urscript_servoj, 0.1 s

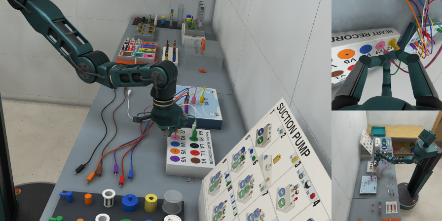R joints 44 52 57 1 -105 -95, 548 -315 92, 45 48 -76, 43 63 65, 1, tips 0 0 147, 12 7 151, -11 6 151. Torso joints 628. Base. Camera 242 -1289 705, 23 85 -48, 97 -22 9
servoj([0.7682, 0.9038, 1.0007, 0.0214, -1.8302, -1.6661])
rq_move(254)
set_thumb([0.000, 0.000, 0.147])
set_index([0.012, 0.007, 0.151])
set_middle([-0.011, 0.006, 0.151])
set_torso([0.628])
set_base([0.000, 0.000, 0.0000])

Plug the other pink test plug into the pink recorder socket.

servoj([0.7696, 0.9033, 0.9943, 0.0207, -1.8231, -1.6681])
rq_move(240)
set_thumb([0.000, 0.006, 0.143])
set_index([-0.016, -0.005, 0.130])
set_middle([0.015, -0.003, 0.133])
set_base([0.000, 0.000, 0.0001])
